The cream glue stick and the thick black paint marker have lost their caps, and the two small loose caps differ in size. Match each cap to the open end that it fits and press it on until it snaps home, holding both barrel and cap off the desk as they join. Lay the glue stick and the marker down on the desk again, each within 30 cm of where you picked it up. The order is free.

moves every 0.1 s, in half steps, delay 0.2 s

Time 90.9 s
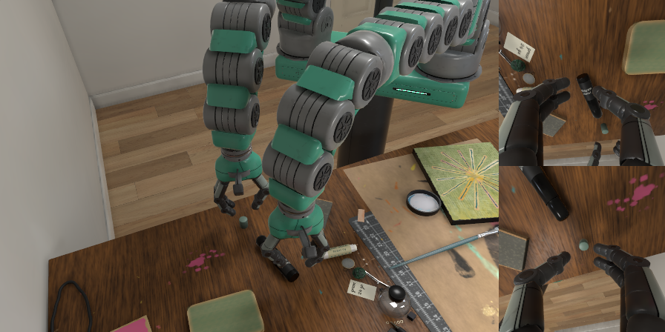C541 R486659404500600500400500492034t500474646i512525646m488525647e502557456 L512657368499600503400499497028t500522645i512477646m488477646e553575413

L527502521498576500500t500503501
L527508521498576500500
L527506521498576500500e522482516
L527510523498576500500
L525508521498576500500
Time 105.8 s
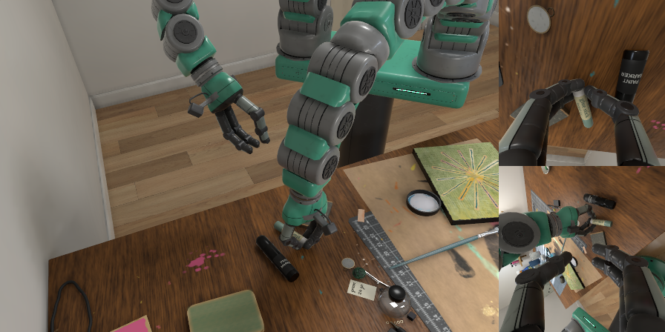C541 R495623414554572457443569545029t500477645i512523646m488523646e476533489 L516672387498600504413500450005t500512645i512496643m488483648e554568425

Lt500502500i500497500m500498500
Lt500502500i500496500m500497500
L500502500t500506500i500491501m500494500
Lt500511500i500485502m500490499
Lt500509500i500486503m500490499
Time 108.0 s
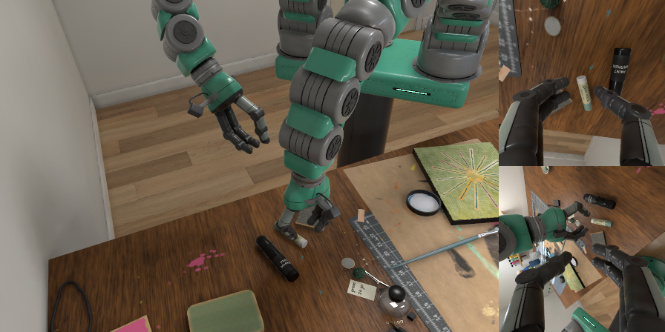C541 R495623414554572457443569545029t500477645i512523646m488523646e476533489 L519656389497600503413499450042t500530645i512471646m488471646e557554430

L545446525
L530464515i500499500
L515486508
hold
hold
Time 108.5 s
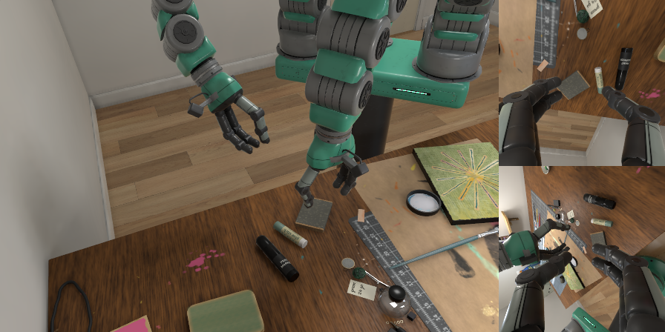C541 R495623414554572457443569545029t500477645i512523646m488523646e476533489 L529641394497600503413499450060t500539645i512462646m488463646e563541437

hold
hold
hold
hold
hold
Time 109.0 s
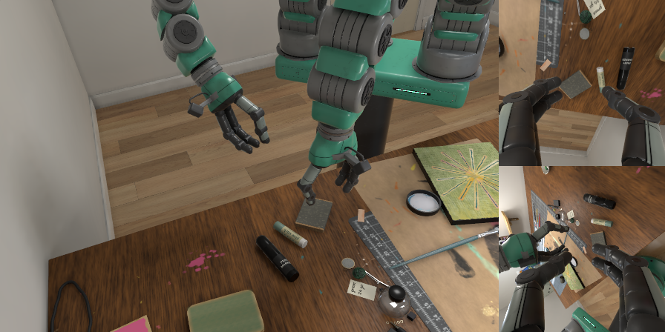C541 R495623414554572457443569545029t500477645i512523646m488523646e476533489 L529641394497600504413499450060t500539645i512462646m488462646e563541437

hold
hold
hold
hold
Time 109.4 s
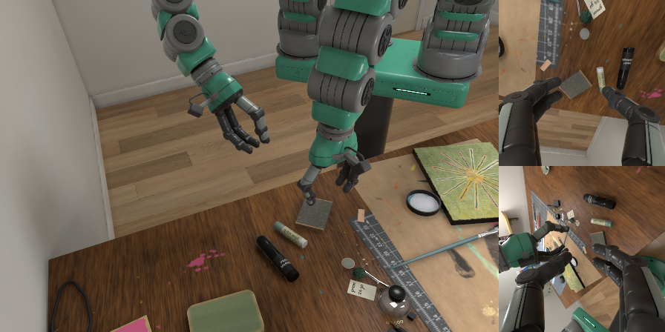C541 R495623414554572457443569545029t500477645i512523646m488523646e476533489 L529641394497600504413500450060t500539645i512462646m488462646e563541437

hold
hold
hold
hold
hold
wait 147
done
